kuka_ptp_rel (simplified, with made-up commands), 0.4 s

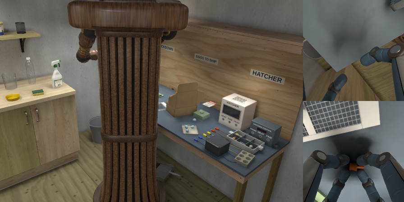R joints -73 47 108 89 -46 -76 -81, 577 -100 857, 0 0 -100, 60 80 0, 30, tips 0 -26 178, 23 0 177, 0 24 177, -24 0 177. L joints 27 52 -78 79 51 -92 95, 729 90 1019, 0 -1 -100, -67 -74 1, 46, tips 0 32 163, 144 0 159, 0 -33 163, -146 0 157. Torso joints 602. Base. Camera -1605 -22 1858, 91 -7 -42, -6 -100 3

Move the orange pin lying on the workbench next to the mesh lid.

R: PTP_REL {A1 -0.11, A2 0.08, A3 0.00, A4 0.28, A5 -0.03, A6 -0.17, A7 -0.07}
R: GRIP(23.3)
R: SET_thumb({thumb_x 0.0, thumb_y -0.9, thumb_z 0.6})
R: SET_index({index_x 3.3, index_y -0.1, index_z 1.5})
R: SET_middle({middle_x 0.0, middle_y 3.0, middle_z 1.5})
R: SET_ring({ring_x -2.7, ring_y 0.1, ring_z 1.5})
L: PTP_REL {A1 0.04, A2 -0.01, A3 -0.01, A4 0.07, A5 -0.01, A6 -0.02, A7 0.02}
